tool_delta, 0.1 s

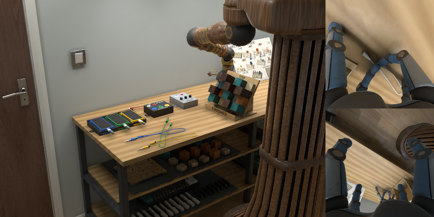R 885 655 2240, 0 100 0, -93 0 -38, 195, tips 0 -110 179, 109 0 179, 0 109 179, -109 0 179. L 400 929 2372, 0 100 0, -54 0 84, 2, tips 0 10 162, 131 0 170, -1 -12 162, -129 0 169. Base. Camera 938, 0 39 92, 100 1 0

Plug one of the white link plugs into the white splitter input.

R500500500t500500500i500500500m500500500r500500500 L501503478500500500498t500492494i499500501m501513490r505500503 B500500500
